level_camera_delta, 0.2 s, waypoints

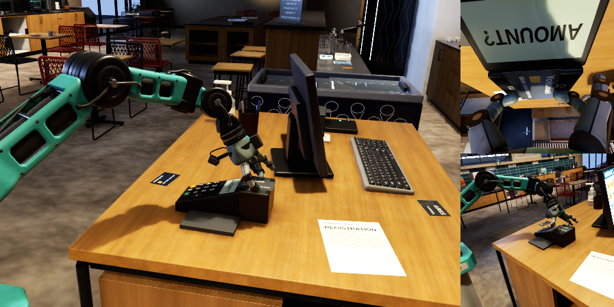R 85 436 940, 51 85 -14, 25 1 97, 47, tips 0 -34 107, 19 80 113, 0 28 108, -19 80 113. Camera 517, 1 36 93, 100 -2 0

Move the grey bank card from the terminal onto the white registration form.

R497489498500500501484t500512498i500492506m500484494r500492506
